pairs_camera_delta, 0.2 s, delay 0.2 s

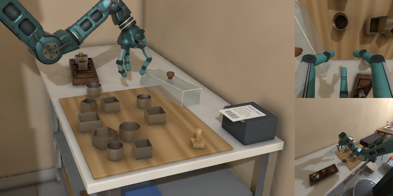R -56 -98 1292, -2 91 41, -99 -8 13, 56, tips 0 -36 152, 31 18 152, -32 18 152. Camera 541, 2 -91 -40

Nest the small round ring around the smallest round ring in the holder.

position x=+29 y=+42 z=-93 rotation rx=-0.6 ry=+7.1 rz=+3.1 grip=+1 thumb thumb_x=+0 thumb_y=+0 thumb_z=+0 index index_x=+0 index_y=+0 index_z=+0 middle middle_x=+0 middle_y=+0 middle_z=+0
